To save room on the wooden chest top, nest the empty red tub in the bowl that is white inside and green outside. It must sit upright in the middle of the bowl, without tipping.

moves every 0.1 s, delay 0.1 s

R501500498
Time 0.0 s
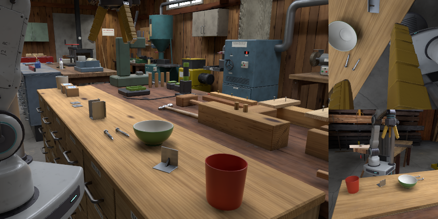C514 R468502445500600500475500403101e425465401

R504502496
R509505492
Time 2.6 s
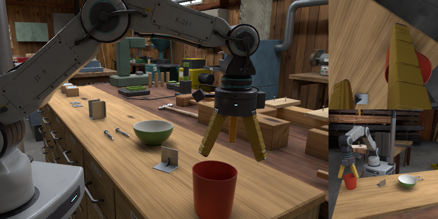C514 R539561392500600500475500403101e473490388

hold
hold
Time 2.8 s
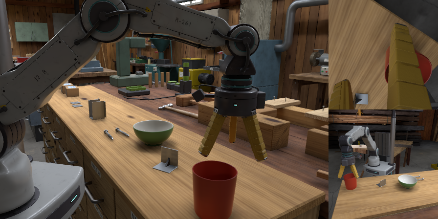C514 R539561392500600500475500403101e473490388

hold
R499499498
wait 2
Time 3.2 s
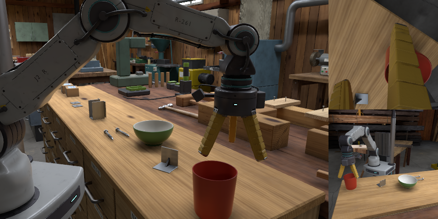C514 R539561391500600500475500403101e473490388

R498500498
R493500494
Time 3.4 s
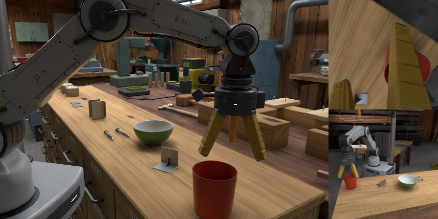C514 R538561391500600500475500403101e473490388

R486501488
R478506481
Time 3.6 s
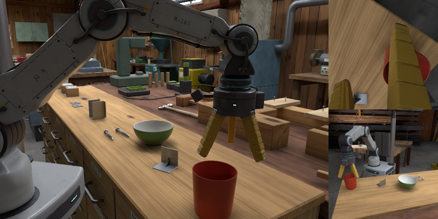C514 R536561389500600500475500403101e470487387

R474513478
R482519485
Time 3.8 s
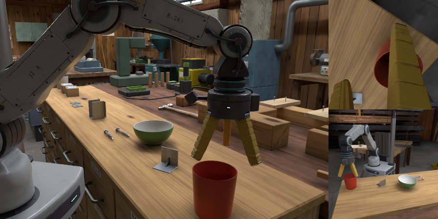C514 R530564384500600500475500403101e466483385

R493522494
R498520498
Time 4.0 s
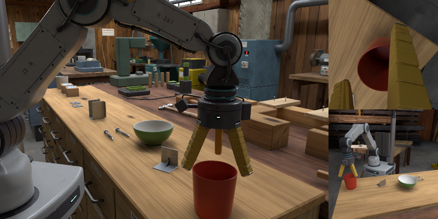C514 R528568383500600500475500403101e466483384

R499514499
R499507499
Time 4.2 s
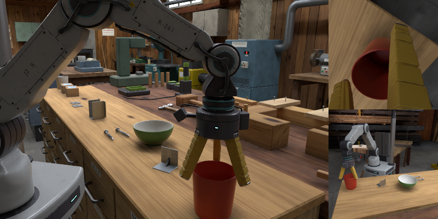C514 R528573383500600500475500403101e467484384

R500502499
hold
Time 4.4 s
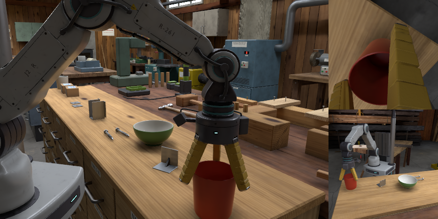C514 R528573383500600500475500403101e468484384

R500499499500500500482
hold
hold
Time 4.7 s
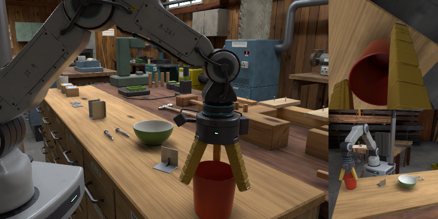C514 R528573383500600500475500403101e468484384

hold
hold
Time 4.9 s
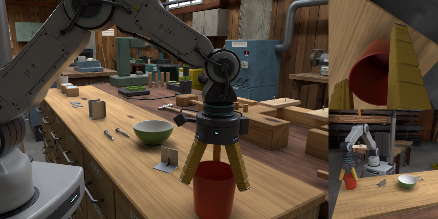C514 R528573383500600500475500403095e468484384

hold
hold
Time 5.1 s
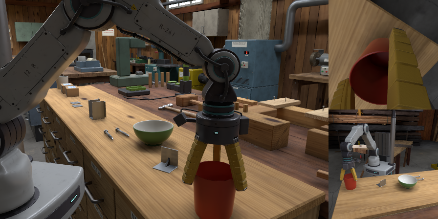C514 R528573383500600500475500403092e468484384

hold
R499499499
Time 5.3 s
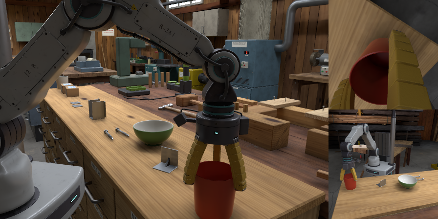C514 R528573383500600500475500403089e468484384

R500494499
R500487499
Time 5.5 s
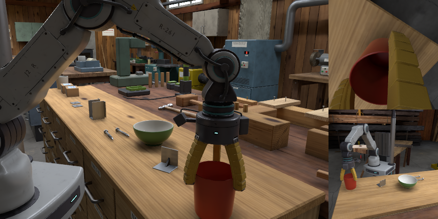C514 R528572383500600500475500403089e467484384

R500478499
R499470500
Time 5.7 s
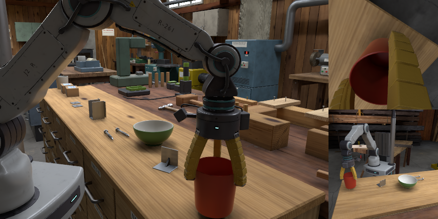C514 R528568383500600500475500403089e466483384

R498463503
R496461508
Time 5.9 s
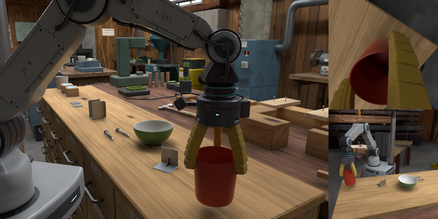C514 R528557384500600500475500403089e464481384

R494469516
R492480522
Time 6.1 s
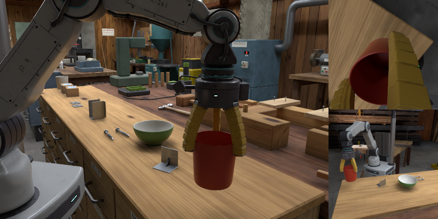C514 R527552387500600500475500403089e461479386

R493490519
R495495513
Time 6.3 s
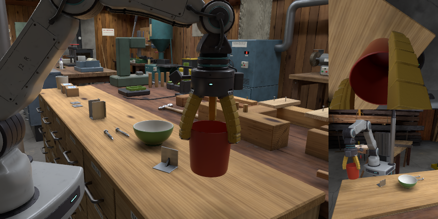C514 R525550392500600500475500403089e459478388

R497499506
hold
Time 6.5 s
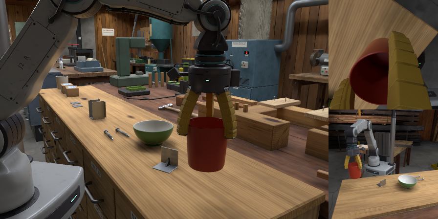C514 R524550394500600500475500403089e459477389

hold
hold
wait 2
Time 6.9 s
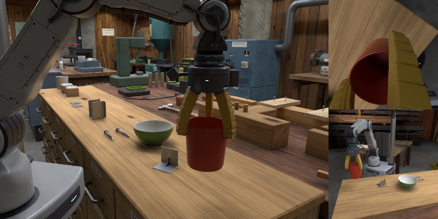C514 R524550394500600500475500403089e459477389

hold
R501500498
hold
R500500499
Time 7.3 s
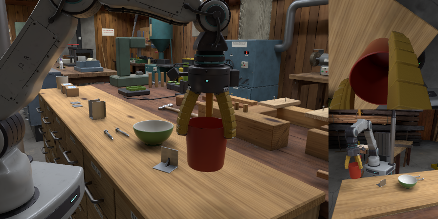C514 R525550393500600500475500403089e459478389

hold
R499499500
R497499505
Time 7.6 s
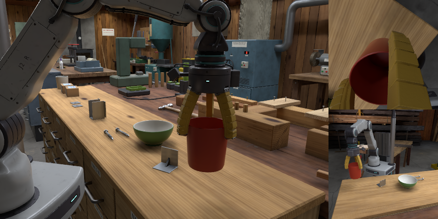C514 R525550394500600500475500403089e459478389

R494499513
R491499525
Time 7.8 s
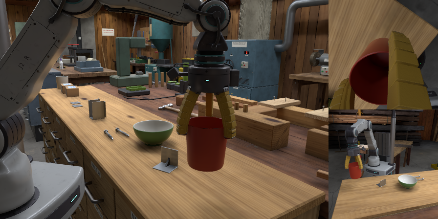C514 R524550395500600500475500403089e458477390

R487499535
R484498542
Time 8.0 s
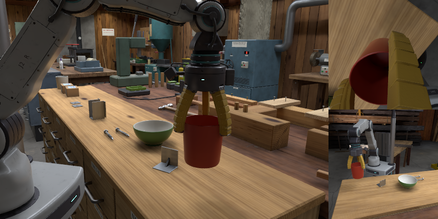C514 R521550404500600500475500403089e456476393

R483498545
R483498546
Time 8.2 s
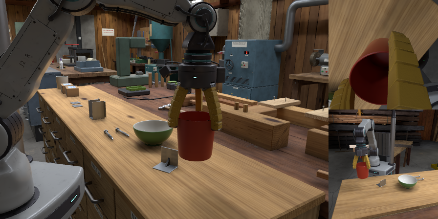C514 R518549412500600500475500403089e454475397

R483498546
R483498546
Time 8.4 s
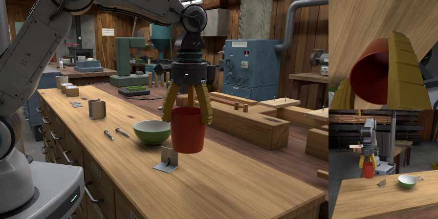C514 R514549423500600500475500403089e453475402

R484498547
R484499547
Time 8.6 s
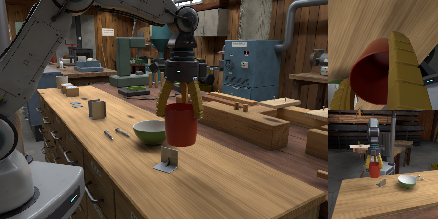C514 R510548436500600500475500403089e452476406

R483499546
R483499546
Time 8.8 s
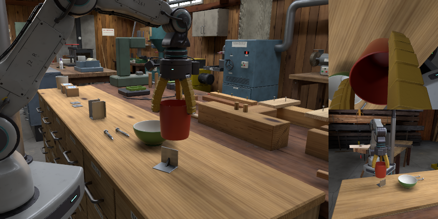C514 R507548444500600500475500403089e451477411

R483498546
R484498546
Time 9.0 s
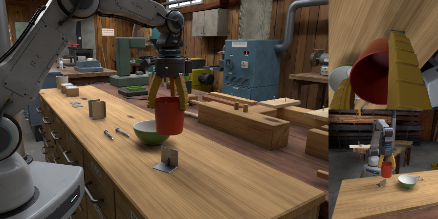C514 R504548454500600500475500403089e451479417

R484498546
R483499547
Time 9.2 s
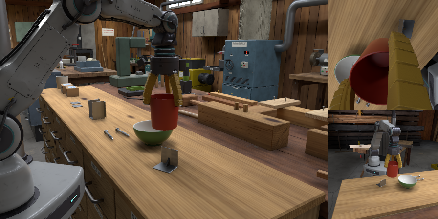C514 R499548468500600500475500403089e451482423

R483500546
R485505541
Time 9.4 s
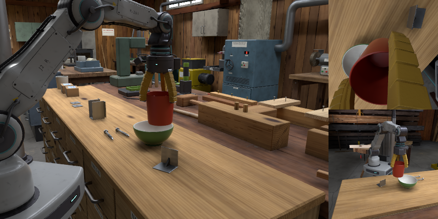C514 R495548478500600500475499403089e450486429

R488511533
R493514520
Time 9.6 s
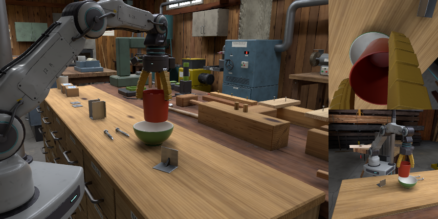C514 R493549485500600499475499403089e451491435

R497513508
R500508501
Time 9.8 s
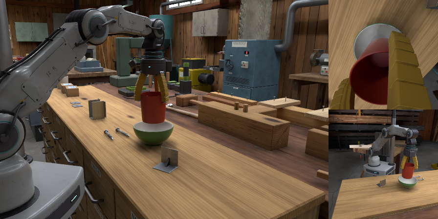C514 R492553489500600500475500403089e451492436

hold
hold
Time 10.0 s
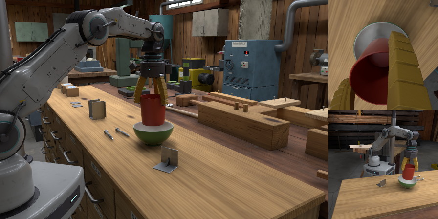C514 R492554489500600500475500403089e451492436

hold
R500506499
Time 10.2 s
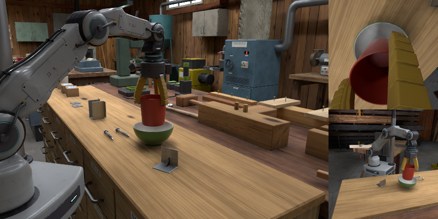C514 R492554489500600500475500403089e451492436

R500513499
R500522499
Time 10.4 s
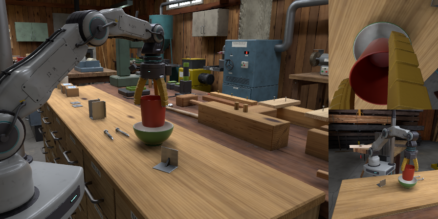C514 R492557489500600500475500403089e451493437

R500527499
R500525499
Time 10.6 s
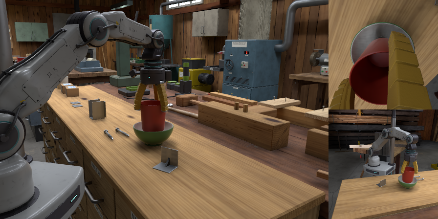C514 R492564489500600500475499403089e451493437

R500518499
R500512498
